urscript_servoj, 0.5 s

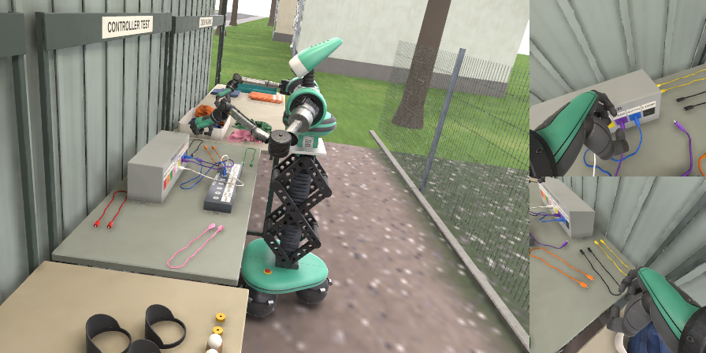R joints 64 79 -59 81 116 -67 -29, 488 -413 1035, -15 25 -96, 87 49 -1, 16, tips 17 25 107, 17 68 108, 6 44 75, -10 41 66, -21 39 60. L joints 39 61 -34 118 53 -62 56, 517 202 1036, 11 -36 -93, -99 -9 -8, 14, tips 17 -26 106, 17 -68 108, 6 -43 74, -10 -41 66, -21 -39 60. Torso joints 317. Base. Camera 199 2206 1646, -1 -93 -36, -99 -4 13
servoj([1.1219, 1.3755, -1.0321, 1.4221, 2.0328, -1.1668, -0.5089]) # right
rq_move(212) # right
set_thumb([0.017, 0.025, 0.107]) # right
set_index([0.017, 0.068, 0.108]) # right
set_middle([0.006, 0.044, 0.075]) # right
set_ring([-0.010, 0.041, 0.066]) # right
set_little([-0.021, 0.039, 0.060]) # right
servoj([0.6781, 1.0723, -0.5900, 2.0589, 0.9289, -1.0901, 0.9761]) # left
rq_move(217) # left
set_thumb([0.017, -0.026, 0.106]) # left
set_index([0.017, -0.068, 0.108]) # left
set_middle([0.006, -0.043, 0.074]) # left
set_ring([-0.010, -0.041, 0.066]) # left
set_little([-0.021, -0.039, 0.060]) # left
set_torso([0.317])
set_base([0.000, 0.000, 0.0000])

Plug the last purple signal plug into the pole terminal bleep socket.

servoj([1.1216, 1.3756, -1.0320, 1.4214, 2.0337, -1.1667, -0.5097]) # right
rq_move(213) # right
set_thumb([0.016, 0.025, 0.106]) # right
set_little([-0.021, 0.040, 0.059]) # right
servoj([0.6992, 0.6254, -0.8093, 2.0730, 0.1537, -1.5376, 1.6961]) # left
rq_move(216) # left
set_base([0.000, 0.000, 0.0005])
